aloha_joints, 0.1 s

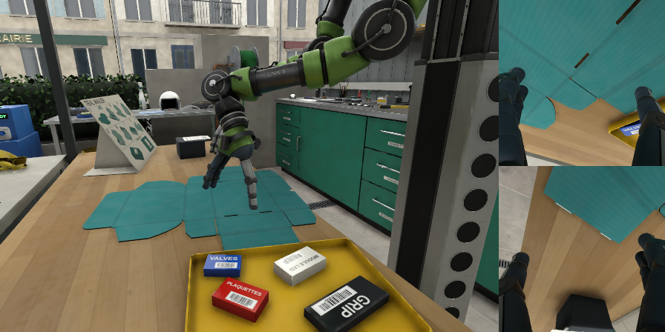R joints 2 13 68 -30 -99 -48, 519 -294 72, 14 -1 -99, 66 74 9, 126, tips 0 -75 146, 12 74 147, -12 74 147. L joints -18 14 65 -25 -107 -27, 508 146 68, 17 7 -98, -68 73 -6, 126, tips 0 75 145, 12 -74 147, -12 -74 147. Torso joints 807. Base. Camera 491 754 316, -5 -96 -29, -100 5 -2
[-0.312, 0.251, 1.128, -0.433, -1.868, -0.468, 1.00, 0.000, 0.075, 0.145, 0.012, -0.074, 0.147, -0.012, -0.074, 0.147, 0.038, 0.224, 1.187, -0.529, -1.735, -0.838, 1.00, 0.000, -0.075, 0.146, 0.012, 0.074, 0.147, -0.012, 0.074, 0.147, 0.807, 0.000, 0.000, 0.000]

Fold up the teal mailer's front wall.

[-0.319, 0.079, 1.297, -0.616, -1.663, -0.761, 1.00, 0.000, 0.075, 0.145, 0.012, -0.074, 0.147, -0.012, -0.074, 0.147, -0.112, 0.131, 1.267, -0.615, -1.563, -0.974, 1.00, 0.000, -0.075, 0.146, 0.012, 0.074, 0.147, -0.012, 0.074, 0.147, 0.807, 0.000, 0.000, 0.000]
